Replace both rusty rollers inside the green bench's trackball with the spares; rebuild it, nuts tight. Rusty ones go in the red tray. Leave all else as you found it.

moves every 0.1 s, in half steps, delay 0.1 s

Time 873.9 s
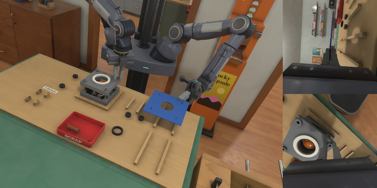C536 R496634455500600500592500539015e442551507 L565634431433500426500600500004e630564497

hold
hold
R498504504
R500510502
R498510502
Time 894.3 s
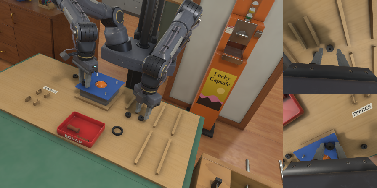C536 R462638441500600500420500560033e422570508 L526648415500600500568500427041e559555478

R500498502498382500500
R502500502500392500467
R502500502500432500500
R502498502500476500500
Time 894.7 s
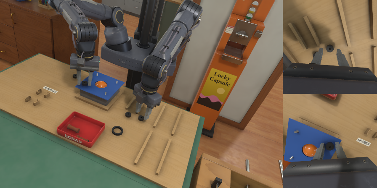C536 R462638441500600500402500479033e421574507 L526648415500600500568500427041e559555478

hold
hold
hold
R500498502500550500500e502502498
R500500502500598500500
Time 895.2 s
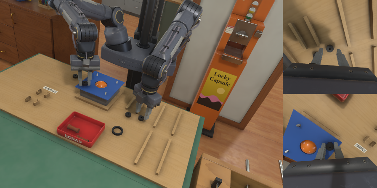C536 R462638440500600500405500469024e420574507 L526648415500600500568500427041e559555478

R502500502500614500500
R502500502500614500500e508486498
R502500502500614500500
R502500502500614500500
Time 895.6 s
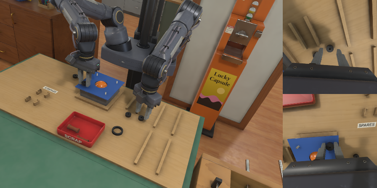C536 R462638441500600500412500547024e422571508 L526648415500600500568500427041e559555478

R502500502500616500500e512484499
R502500502500614500500
R502500502500616500500e512486499
R502500502500616500500
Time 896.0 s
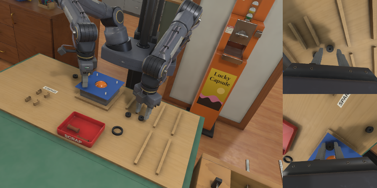C536 R462638441500600500478500598024e424566508 L526649415500600500568500427041e559555478

R502500502500616500500
R502500500500614500500e514484499
R502500500500616500500
R502500500500616500500
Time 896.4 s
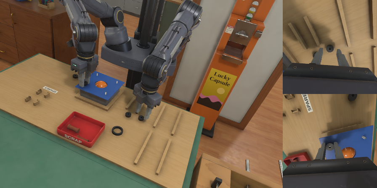C536 R462638441500600500561500579024e427562509 L526648415500600500568500427041e559555478

R502500500500616500500e514486499
R502500500500614500500
R502500500498614500500
R502500500498616500500e518484501
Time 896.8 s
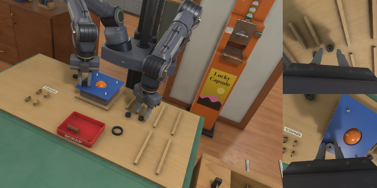C536 R462639441500600501600500504024e430557509 L526648415500600500568500427041e559555478

R500500500500616500500
R500500500500616500500
R500500500498614500500e518484499
R500500502498614500500
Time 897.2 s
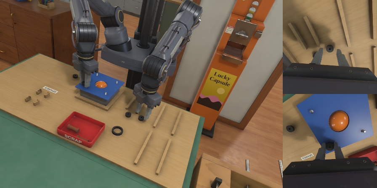C536 R462639441500600501566500425024e435553509 L526648415500600500568500427041e559556478

R500500502500618500500
R500500502500614500500e522488497
R500500502500616500500
R500500502500614500500
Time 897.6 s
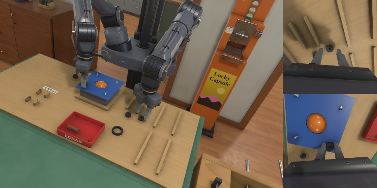C536 R462639441500600500485500401024e440549510 L526649415500600500568500427041e559555478

R500500502500614502500e524488495
R500500502500608502510
R500500502500566500509
hold
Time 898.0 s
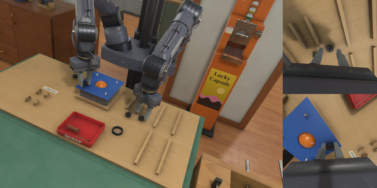C536 R462639440500600500416500446024e445546510 L526648415500600500568500427041e559555478

hold
R502498502500492500500
R502498502500452500500
R502498502500408500500
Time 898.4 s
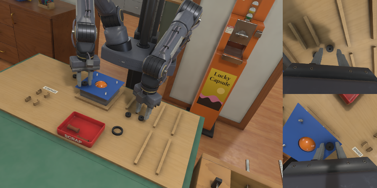C536 R462639440500600500412500453033e445546510 L526648415500600500568500427041e559555478

R500498502500390500500e472520499
R500498502500382500500
R500498502500384500500
R502498502498384500500e476520497
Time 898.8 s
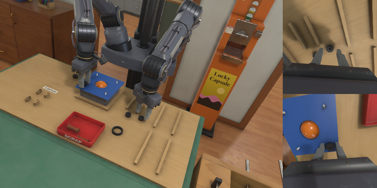C536 R462639441500600500469500405033e440549510 L526649415500600500568500427041e559555478

R500498502498386500500
R500498502500384500500
R502498502500386502500e478524493
R502500502500384500500
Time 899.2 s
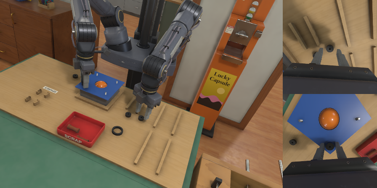C536 R462639441500600500554500416033e436552510 L526648415500600500568500427041e559555478

R500500502500384500500
R502498502500384500500
R502498502500384500500e482524495
R500498502500386500500
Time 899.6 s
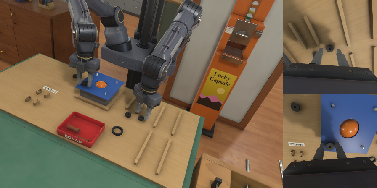C536 R462639441500600500599500488033e431556509 L526648415500600500568500427041e559555478

R500498502500384502500e482526495
R502498502498386502500
R502500502500386500500
R502500502500386500500e488526493
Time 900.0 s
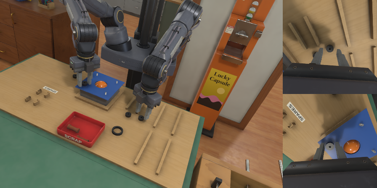C536 R462638441500600500573500569033e427561509 L526648415500600500568500427041e559555478

R502498502500386500500
R500498502500384500500
R500498502500384500500e488524495
R502498502500382500500
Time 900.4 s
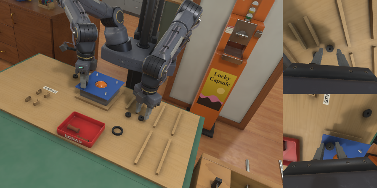C536 R462639441500600500495500600033e424566508 L526648415500600500568500427041e559555478

R500498502500384502500e490526494
R502498500498384500500
R502500502500384500500
R502498502500384500500e494522496
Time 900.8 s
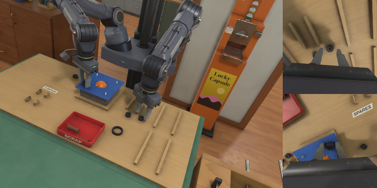C536 R462638440500600500420500559033e422571508 L526648415500600500568500427041e559555478

R502498502500386500500
R500498502500396500467
R500498502500434500500e496514496
R500498502500476500500
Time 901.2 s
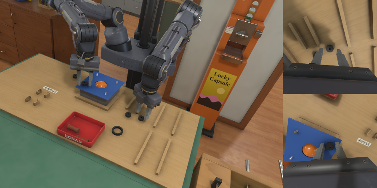C536 R462638441500600500402500479033e421574507 L526648415500600500568500427041e559555478

hold
hold
hold
hold
hold
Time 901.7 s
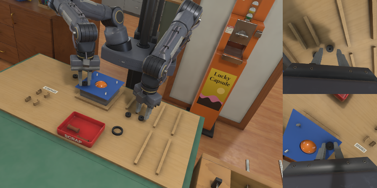C536 R462638441500600500405500468023e420575507 L526648415500600500568500427041e559555478

R502500502498550500500
R502500502498598500500e506488500
R502500502500612500500
R502500502500616500500
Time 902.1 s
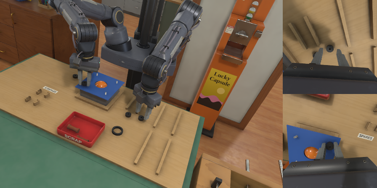C536 R462638441500600500401500515023e421573507 L526649415500600500568500427041e559555478

R502500502500616500500e510484499
R500500502500612500500
R500500502500614500500e510486499
R500500502500616500500
